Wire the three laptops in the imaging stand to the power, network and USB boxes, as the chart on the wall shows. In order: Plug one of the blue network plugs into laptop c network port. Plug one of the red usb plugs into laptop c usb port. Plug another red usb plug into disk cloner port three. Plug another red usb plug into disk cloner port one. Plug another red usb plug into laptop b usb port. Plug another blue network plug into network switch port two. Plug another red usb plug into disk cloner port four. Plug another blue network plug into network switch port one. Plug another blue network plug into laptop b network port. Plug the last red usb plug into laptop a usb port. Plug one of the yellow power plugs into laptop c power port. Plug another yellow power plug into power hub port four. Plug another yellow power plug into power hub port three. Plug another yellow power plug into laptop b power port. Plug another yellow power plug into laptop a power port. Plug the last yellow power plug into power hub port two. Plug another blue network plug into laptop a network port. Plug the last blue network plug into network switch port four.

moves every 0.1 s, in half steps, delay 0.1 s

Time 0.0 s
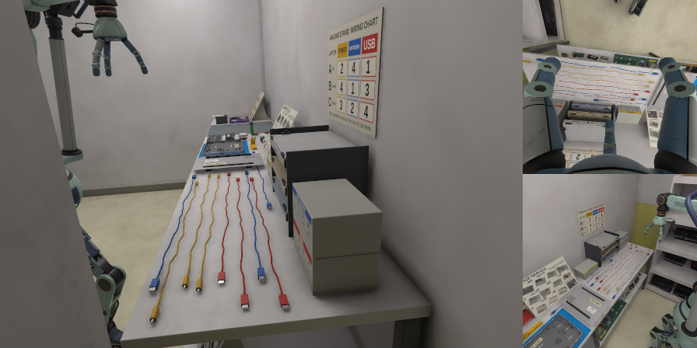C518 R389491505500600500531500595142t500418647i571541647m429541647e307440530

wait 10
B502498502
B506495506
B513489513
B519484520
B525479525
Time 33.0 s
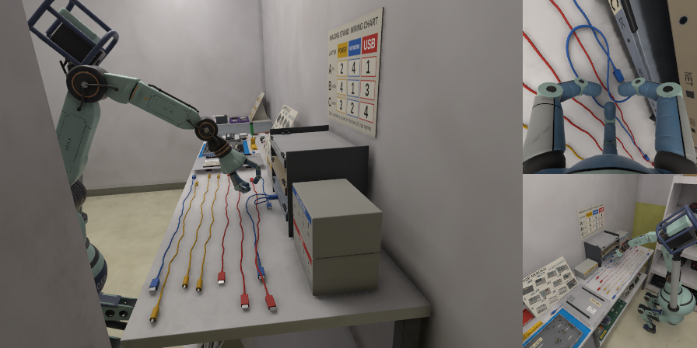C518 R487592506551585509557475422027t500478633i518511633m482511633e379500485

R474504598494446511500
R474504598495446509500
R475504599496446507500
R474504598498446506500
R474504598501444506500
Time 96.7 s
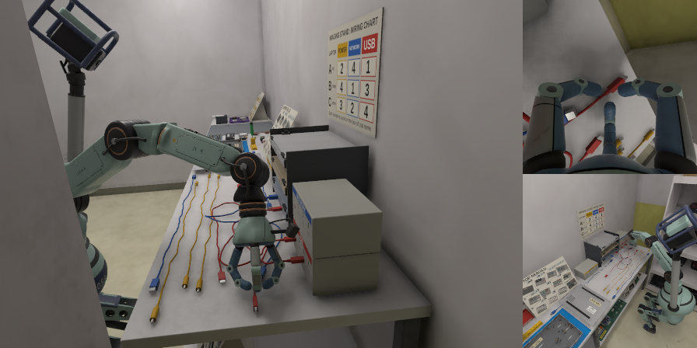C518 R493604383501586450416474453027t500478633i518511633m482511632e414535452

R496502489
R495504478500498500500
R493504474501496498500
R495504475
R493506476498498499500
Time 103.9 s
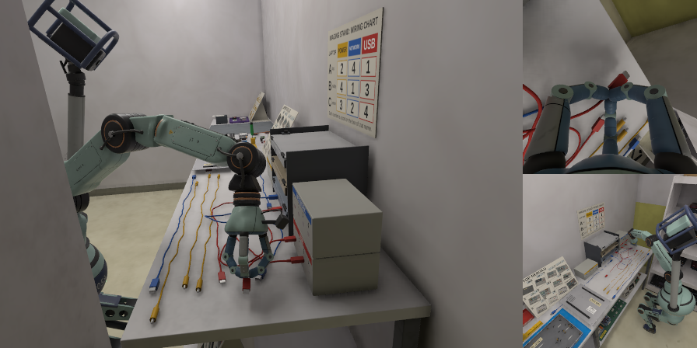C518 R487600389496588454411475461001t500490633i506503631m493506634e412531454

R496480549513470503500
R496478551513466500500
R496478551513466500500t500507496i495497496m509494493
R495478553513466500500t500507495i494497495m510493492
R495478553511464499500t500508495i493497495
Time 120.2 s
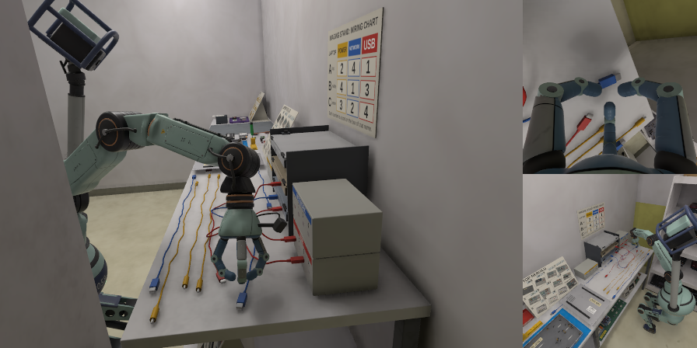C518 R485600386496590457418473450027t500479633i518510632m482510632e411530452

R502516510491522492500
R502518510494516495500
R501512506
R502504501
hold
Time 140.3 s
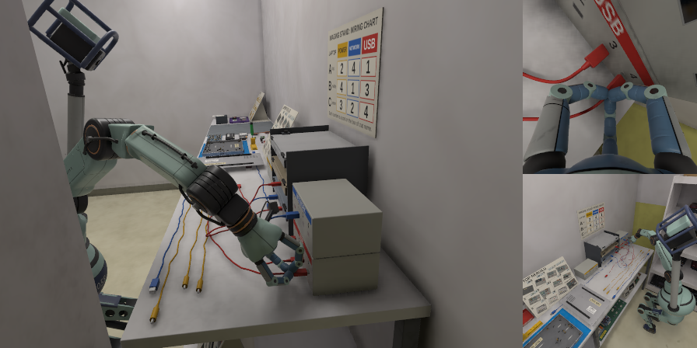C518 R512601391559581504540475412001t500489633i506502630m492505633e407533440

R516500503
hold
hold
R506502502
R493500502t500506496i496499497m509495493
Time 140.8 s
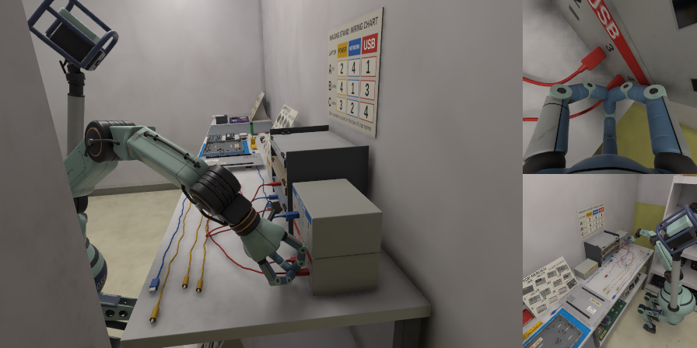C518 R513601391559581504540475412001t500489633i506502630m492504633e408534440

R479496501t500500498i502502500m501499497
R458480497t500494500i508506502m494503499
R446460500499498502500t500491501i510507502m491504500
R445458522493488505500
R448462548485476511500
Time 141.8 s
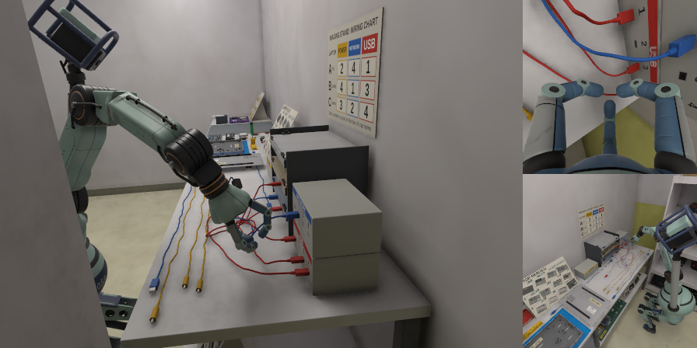C518 R492588407548588503569464437021t500481633i516509632m484509633e394512455

R478488577473448517500
R485492578474448515500
R489496579474448515500
R493498577477446515500
R493500577477446515500
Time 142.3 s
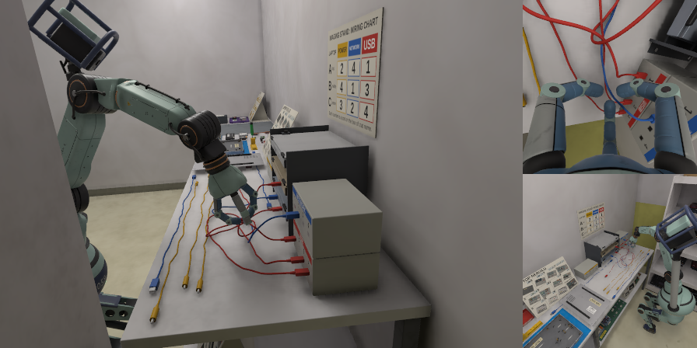C518 R486586428534594499593466486021t500481633i516510632m484509633e389506466

R496500574477446512500
R496498574477446512500
R496500574479448513500
R495500576480446512500
R494500573478446511500
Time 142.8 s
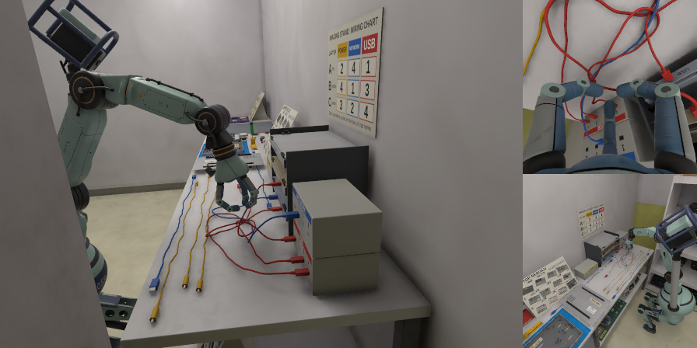C518 R485586448525597492589480540021t500481633i516510632m484509633e388504474

R494500573478446511500
R495500576478446511500
R494500573480448509500
R494500573480446509500
R497502573478446511500
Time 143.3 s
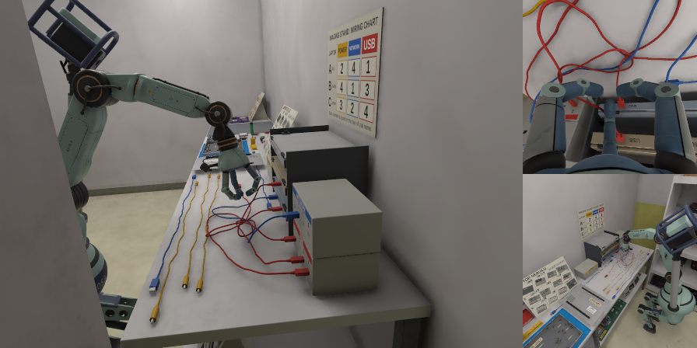C518 R483586468522596484559501581021t500481633i516510632m484509633e386503480

R500504572478446511500
R503506572478446511500
R507510573478446508500
R511514574476446507500
R517518574475448508500
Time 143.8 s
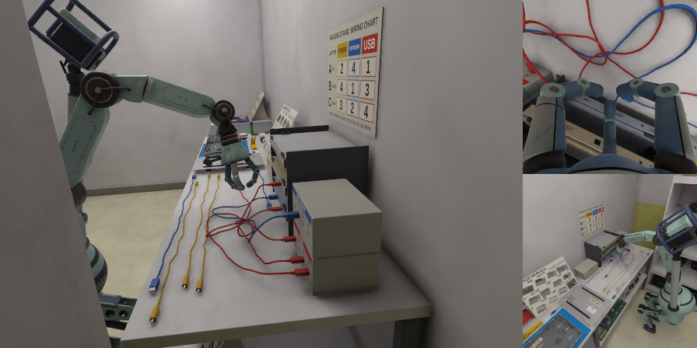C518 R483587488524594474510524597021t500481633i516510632m484509633e387504486

R524520572472448508500
R528524570472450508500
R529526563474452507500
R532530555473456504500
R533532545475464505500
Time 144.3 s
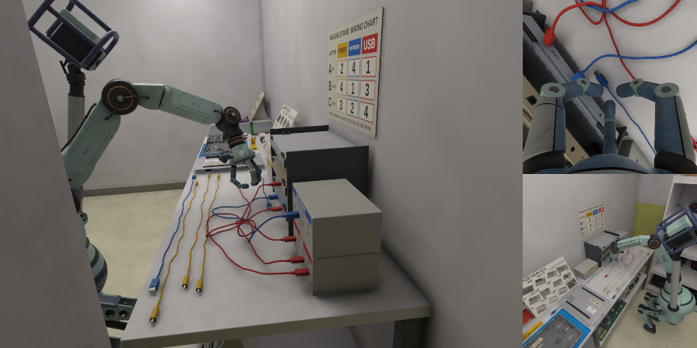C518 R490592506531588464464546581021t500481633i516510632m484509633e394510496

R533536535481472505500
R533536522486482501500
R530532511492492501500
R523528506
R513516503
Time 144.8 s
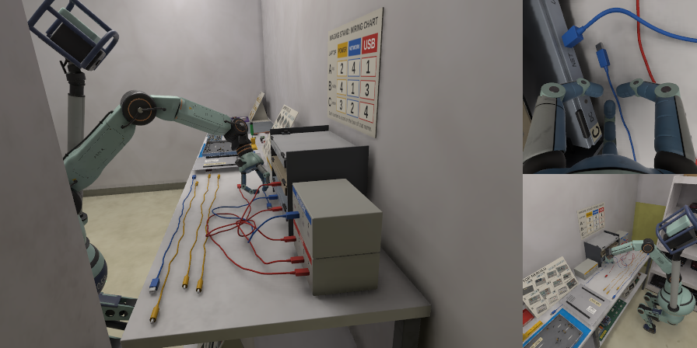C518 R499601514537583457446556562021t500481633i516510632m484509633e403520504

R503504500
hold
hold
hold
R502504501498500499500
R502508501
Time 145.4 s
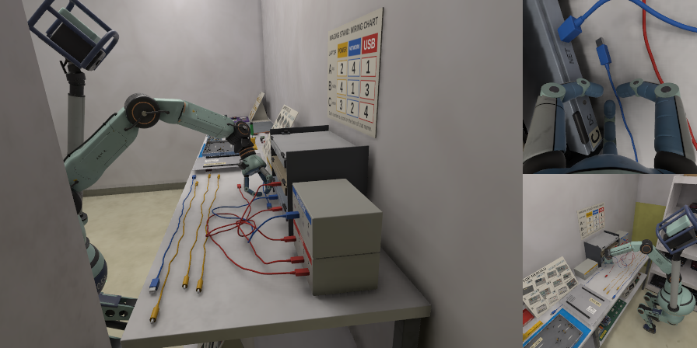C518 R500603515537583457446556562021t500481633i516510632m484509633e404522504

R502510501500500497500
R502510501
R502510501
R502512501
R500510500
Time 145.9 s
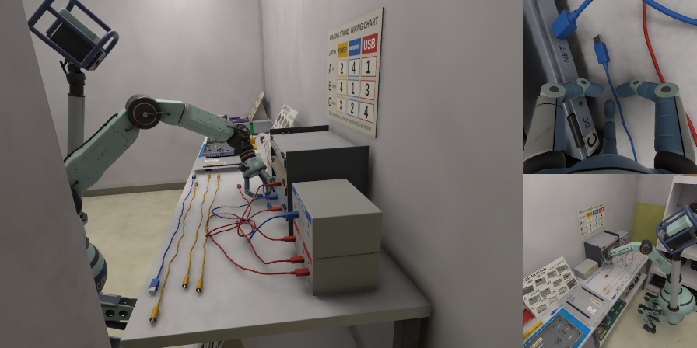C518 R501606515538582457447557562021t500481633i516510632m484509633e405523505

R500510500
R500510500
R500510500498500499500
hold
R500502500
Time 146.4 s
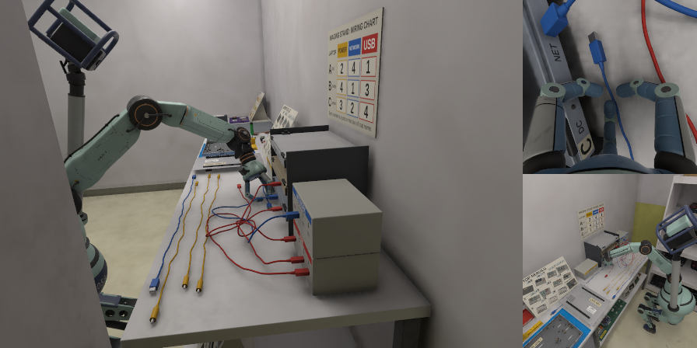C518 R501609515538582457447558562021t500481633i516509632m484509633e406524505

hold
Ri500500501
R498502499
R487502500i499500501
R476502501m500501500
R469500500i500501501
R467500502m500502500
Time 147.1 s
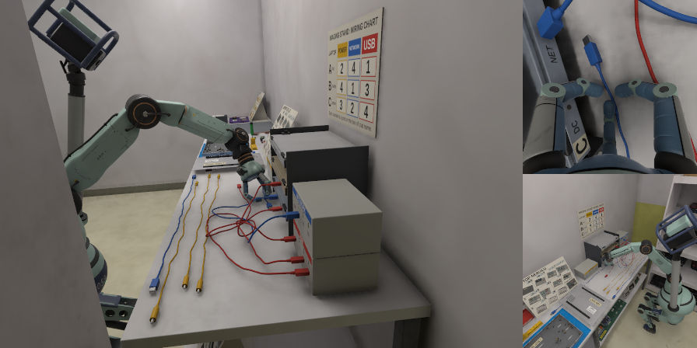C518 R498609515538581456447558562020t500481633i515508632m484508633e404522505

R467500502i501502501
R467502502502500501500
R469502500
R469500500i502502500
R472494503
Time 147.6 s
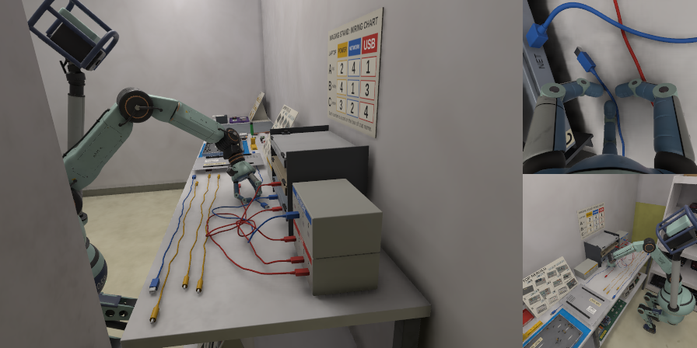C518 R490609515538582457447558562021t500481633i515508633m484509632e399517504

R477488502
R491482498
R504476493500502503500i499499500m500499500
R514484486503506505500
R522494482506508505500
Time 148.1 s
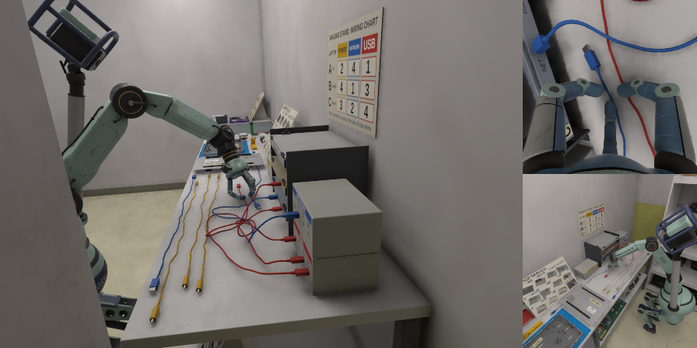C518 R485605515538582457447557562022t500481633i517510633m484510632e396513502

R525500479506508505500
R525500479505508504500
R524498481505508504500
R521498481505508504500
R512500489
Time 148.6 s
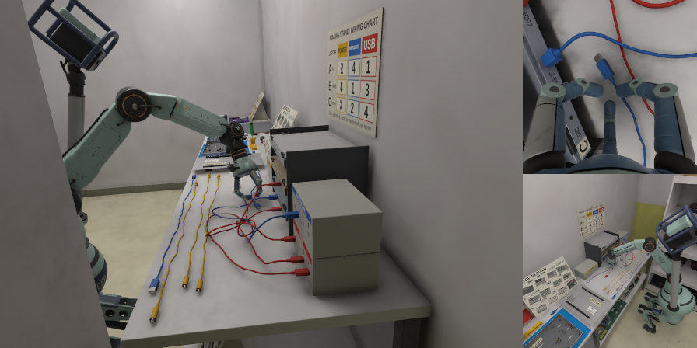C518 R491604510530586459449551569021t500481633i516509633m484509632e400517501

hold
R500500500
hold
R500500500501502498500t500501500m501500500
R500502497501508498500t500503499i497498498m503498499
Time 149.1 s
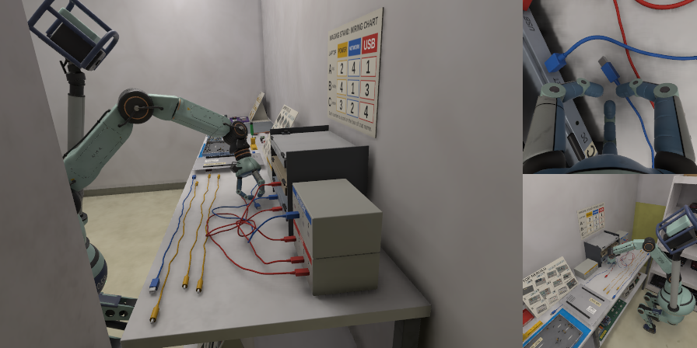C518 R493604508529587459450550571021t500481633i516509633m484509632e402518500

R498502496500514500500t500504500i497498500m503498500
R497502495499516502500t500502499i496498498m503498499
R498502493500516500500t500501501i499500501m501500501
R498502493500516500500t500502499i497498499m503499499
R498502493500516500500t500499501i501500501m500500501
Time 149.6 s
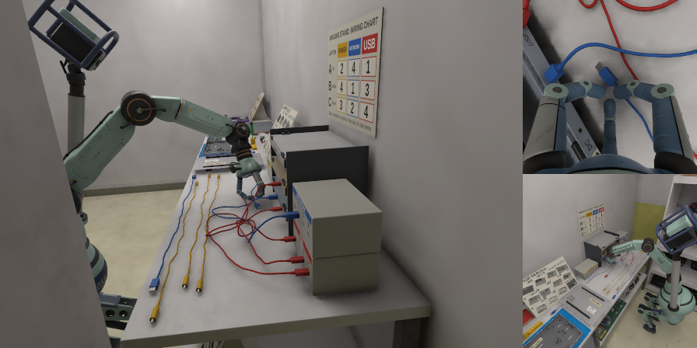C518 R492605507524587456460550577014t500485633i512507632m487507632e403519501

R498504496500516500500t500501500
R498504496498518499500t500500501
R499502494498516499500
R498504493500514500500
R498506496
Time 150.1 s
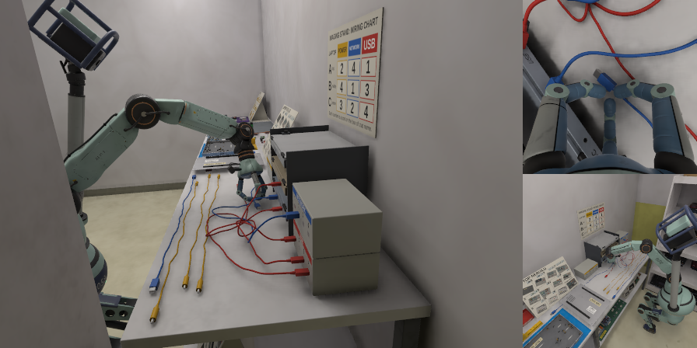C518 R492605505517586453473550582013t500485633i513507632m488507633e406522502

R500510500500504500500
R500510500
R500510500
R500510500
R500510500
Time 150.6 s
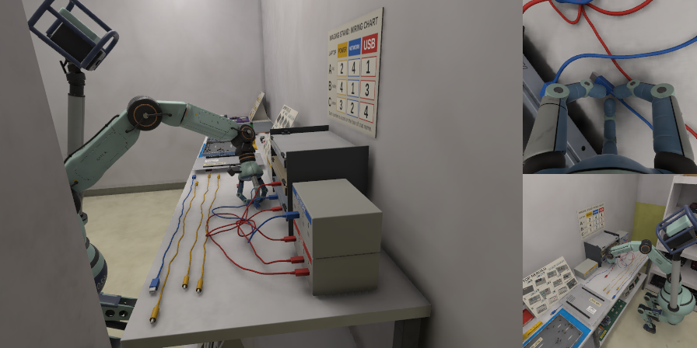C518 R491608505516586452475550583014t500485633i513507633m488507633e407524502

R500510500
R500510500
R500510500
hold
Ri500502501
Rt500501500
Ri496499501m504497500
R501510498
R501512498t500501500i496498500m505497500
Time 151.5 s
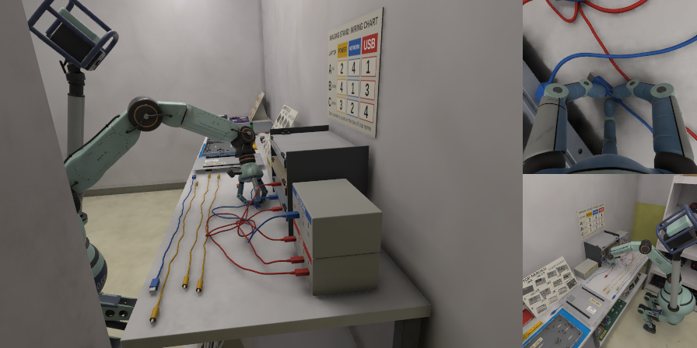C518 R491609505516586452475550583013t500485633i513506632m488507633e407524502

Rt500501500i495498500m505498500
Rt500501500i495498500m501500500
Rt500503499i496499498m504498497
Rt500505498i494498495m506497495
R501504498
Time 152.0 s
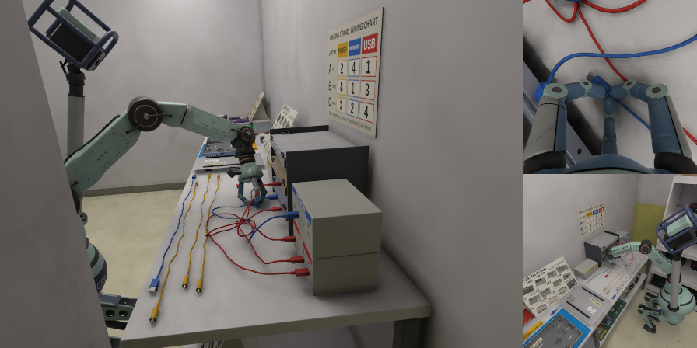C518 R491609505516586452475550583008t500484632i510504634m491504633e407524502

R501496498
R501484498
R501474498
R499468502t500503499i492498496m507497495
R497470503
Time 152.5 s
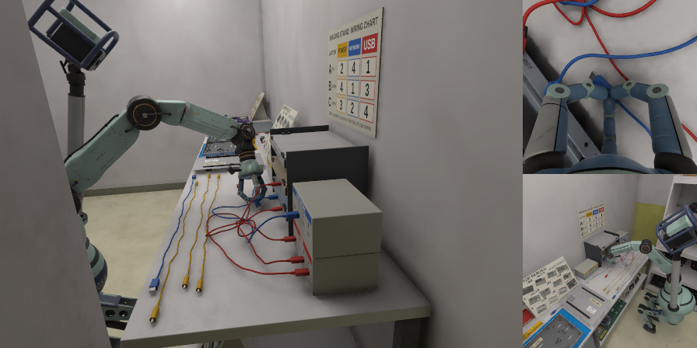C518 R491605505516586452475550583005t500488631i510504632m492504633e407523502

R500480503i492497495
Rm508497495
R500500500t500501500
Ri492498495
R497498500
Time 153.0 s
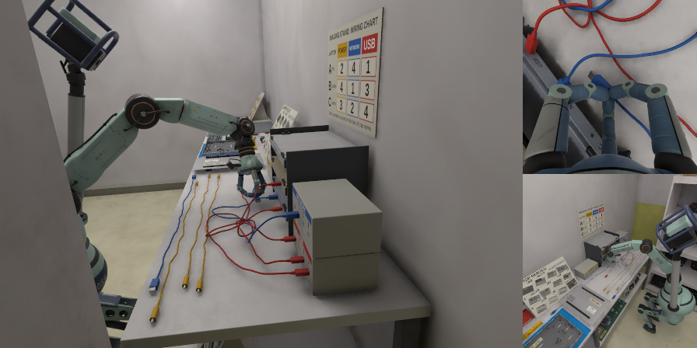C518 R491602505516586452475550583003t500491630i509503632m492502633e405522502

R492486501500496497500t500501500
R482472500498492496500
R471460497498486493500m509497495
R465454489496482489500
R455446476494476485500
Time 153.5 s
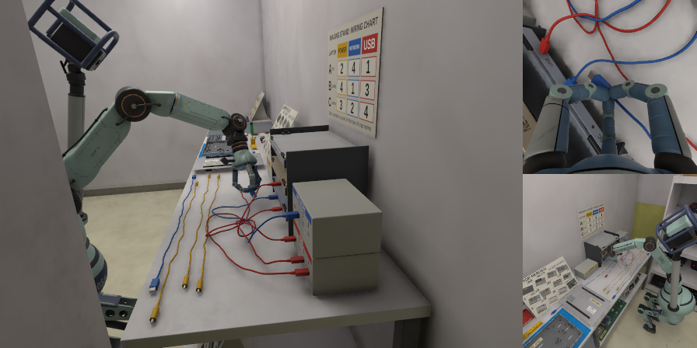C518 R487595505523585453471553580002t500491630i509503633m492502633e400516500

R446442458492472481500i491498495
R442444439492472481500
R443450425492472481500t500502500
R444456417492474481500
R445460413492478481500t500502499
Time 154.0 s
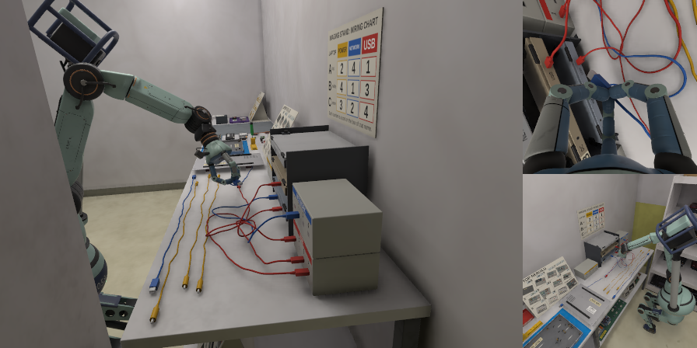C518 R473581490550575457462564567002t500491631i509503633m492502633e374497487

R454466408491482482500i491497494m509497494
R464472403490486484500
R473482397490490487500
R483488395489494491500t500502499m510497494
R491494394489496494500
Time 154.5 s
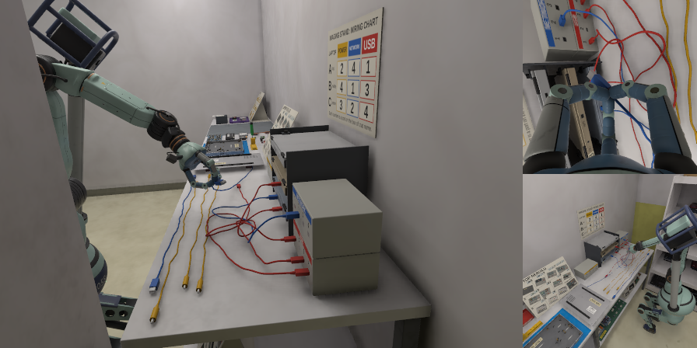C518 R463573464566563460463574556002t500491630i509503633m492502633e348491479

R495496392488496495500t500503499i490497494m511496493
R495496392488496498500t500504498i489496492m512496492
R497494391489496501500i488496492
R498496389489496504500m512495491
R498496389491496505500
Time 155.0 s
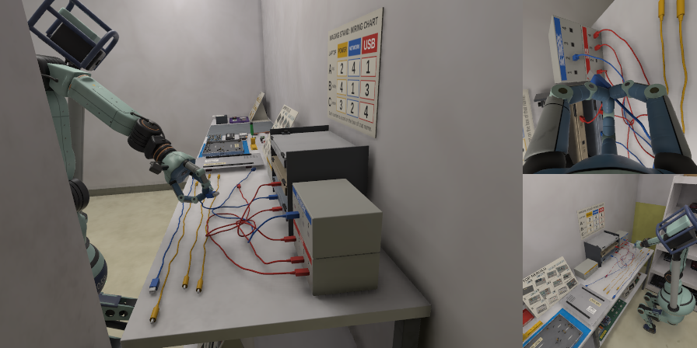C518 R462572435569558458462580547001t500491631i509502634m492502634e347491484

R499492391492496506500
R504490394492494506500
R521478411494488508500
R539464437494480508500t500503498i489496492m511496492
R549460481493472505500i490497493m510497493
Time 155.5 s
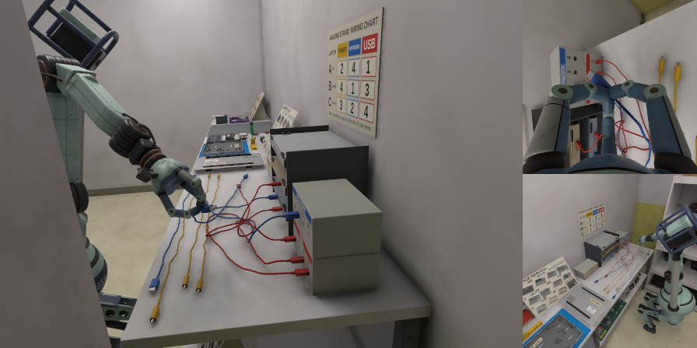C518 R465568408569560460453580538001t500491631i509502634m492502634e359492482

R557462521493466505500t500502499i491497494
R562476544496464507500t500503499i490497493m511496493
R561498545500466510500t500504498i489496492m512496492
R559518541501466514500i488496491m512495491
R556532539502466517500m513495491
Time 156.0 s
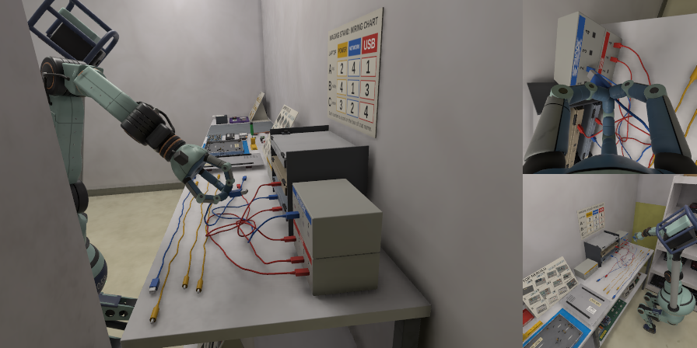C518 R480563415573565481438576518001t500491631i509502634m492502634e367495477

R550538534502470517500
R544540528503472515500
R539536525503474515500i489496493m511496492
R540532520501478514500t500502499i490497494m510497494
R540526517500482510500
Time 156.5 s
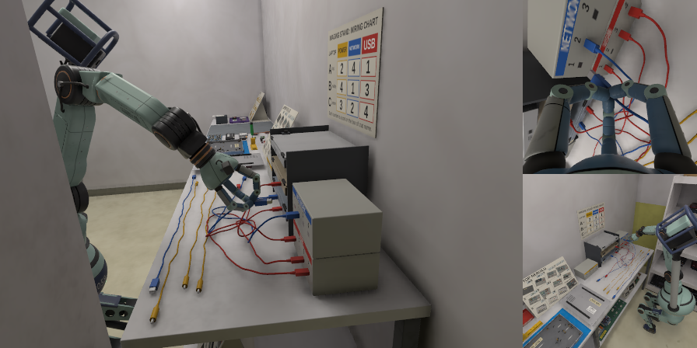C518 R493574424564577500423564501001t500491631i509502634m492502634e380501469

R540522515499486504500m510497493
R538514511500492500500t500503498
R532508505501496498500
R517504501
R506500499498498499500
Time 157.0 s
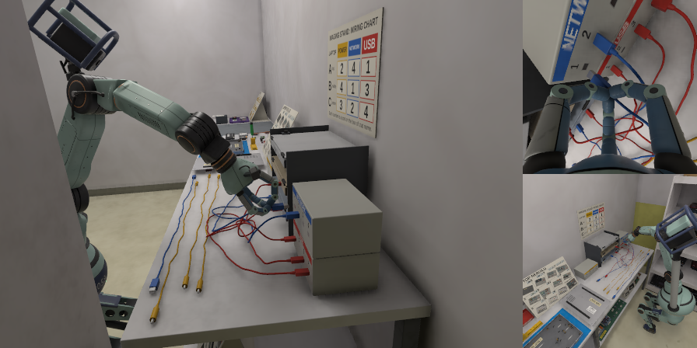C518 R502578427561579506422562493001t500491631i509502634m492502634e390507464

hold
hold
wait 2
R503500500
R508500499
R513500497
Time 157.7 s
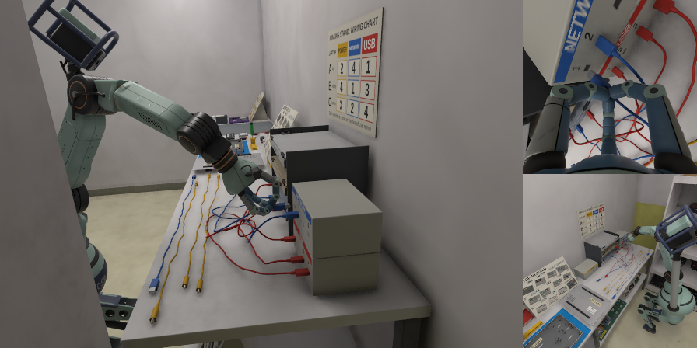C518 R503578427562578506422562492001t500491631i509502634m492502634e390507464

R513500497
R510502500
R507506504
R506506505
R506506505
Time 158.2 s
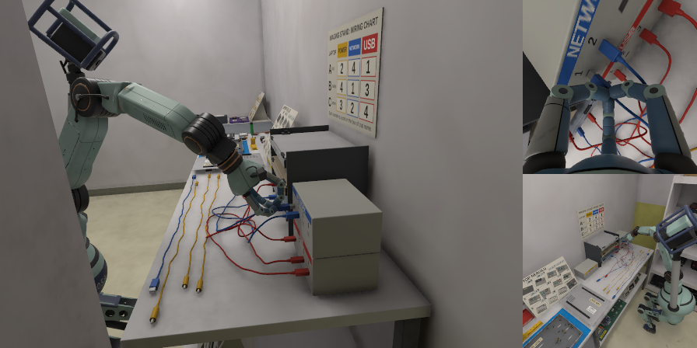C518 R506579427562578506422562492001t500491631i509502634m492502634e392509463

R506502502
R506496499
R508496499500502500500
R513500500t500503498i489496492m511496492
R514500501499502502500t500504497i488495491m513495491
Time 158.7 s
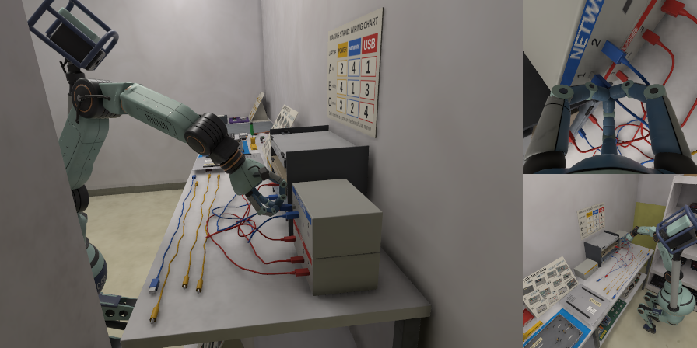C518 R507579427562578505422562493001t500492631i509503634m492502634e393509463

R514500501
R514500501
R514500501i487494491
R517500501
R514502501
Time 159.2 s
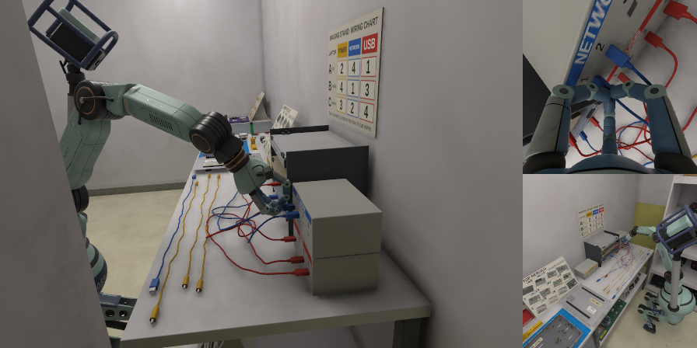C518 R509579427561579504421561493001t500493630i509504634m493504634e395511463

hold
hold
R497502500i488494491m512494491
R483498496t500497500i495498495m504498495
R466488485t500490502i505505498m494505498
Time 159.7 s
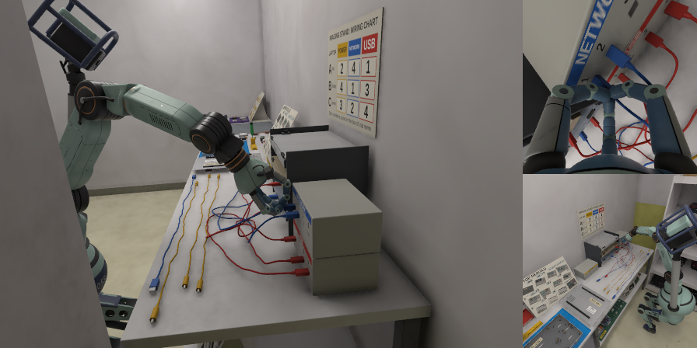C518 R509579427561579504421561493001t500492631i509502634m492502634e395511463

R453480479501500498500t500487503i510509499m489509499
R454480499508506496500t500490502m488509500
R466490529517512496500m492505501
R474500556528522492500m497502500
R480508574539530488500
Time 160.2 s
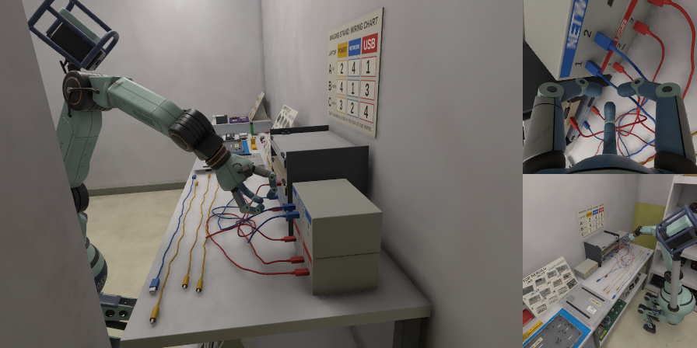C518 R499575429564576507424564503026t500479633i518510633m481511633e387505466

R483512584541536487500
R483514587540538489500
R482514588540536492500
R482514591542536493500
R483514593542538496500
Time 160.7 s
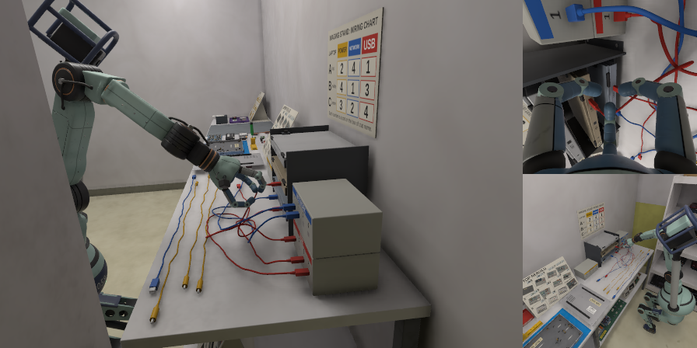C518 R494578452575565510440561552027t500479633i519511633m481511632e377498475

R482512594541538497500
R482512597541536500500
R482514597542536503500
R484514595540534507500
R482514594539532509500
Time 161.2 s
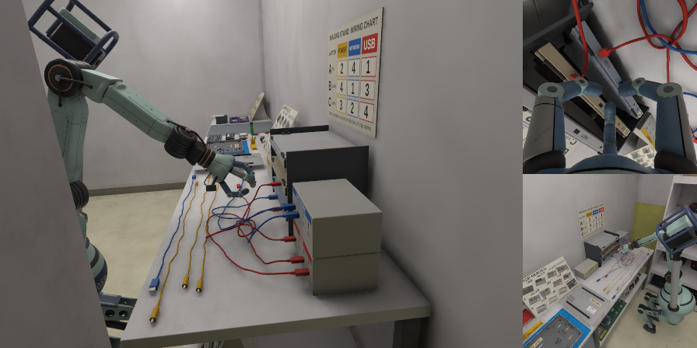C518 R490582478578562507466533588027t500479633i519511633m481511632e369495480

R485514591538532511500
R484512588537532512500
R484514588537530515500
R482516594537530521500
R482518594539532525500
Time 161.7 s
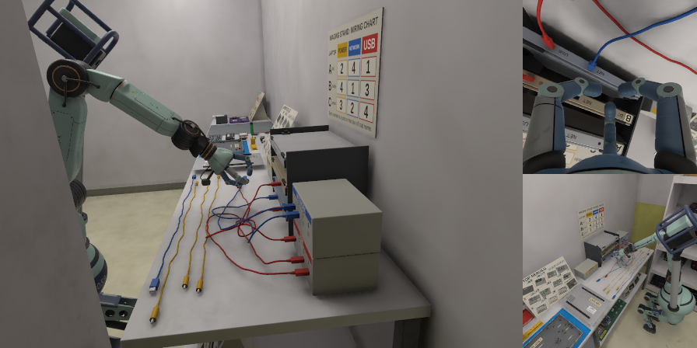C518 R485585503573568507494497600027t500479633i519511633m481511632e368495482

R482516594538532526500
R483514593538530529500
R485512591537530531500
R487512588534530531500
R488512586536530532500
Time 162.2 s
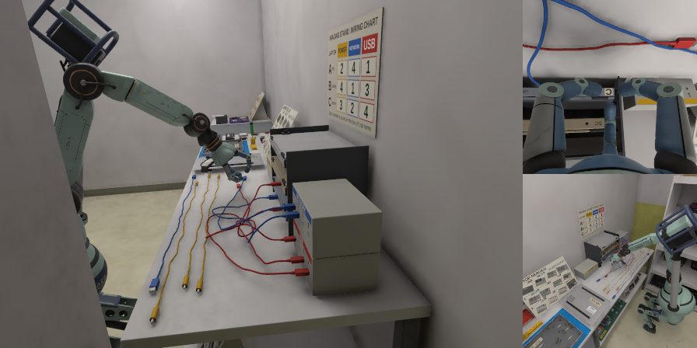C518 R480589528556582513529466590027t500479633i519511633m481511632e374497486

R492512582534528534500
R496510580533528535500
R502510579533528535500
R505512579535526536500
R507512576535524536500
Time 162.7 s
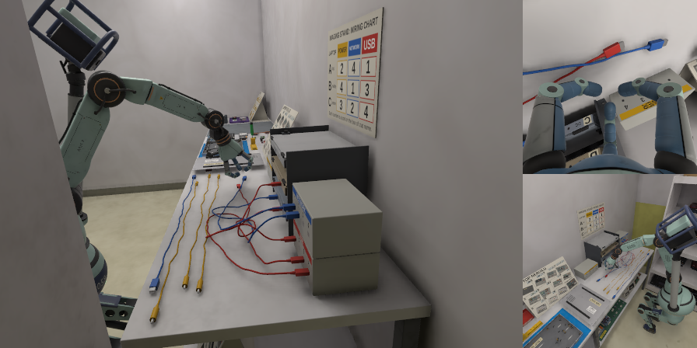C518 R477592551533590528563457564027t500479633i519511633m481511632e384503494

R511512571532524537500
R510516563529520534500
R510522554526518532500
R508526543520512527500
R508534535513508521500
